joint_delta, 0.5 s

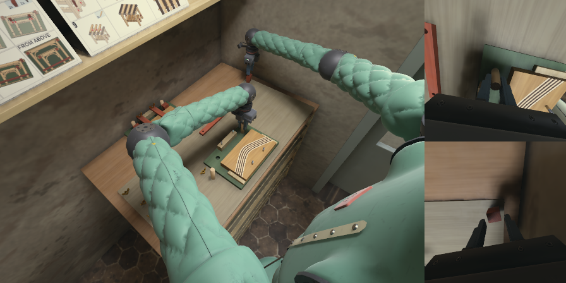R joints 61 42 -59 41 68 -80 -26, 946 -674 91, 0 0 -100, 35 -94 0, 40. L joints 75 -6 -105 75 78 -74 4, 671 -330 79, -1 0 -100, -99 -15 1, 19. Torso joints 900. Base. Camera 199 224 914, 48 -36 -80, -66 -75 -5

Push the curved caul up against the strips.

R501498500495500501497500 L494497498490497504495481 B500500500
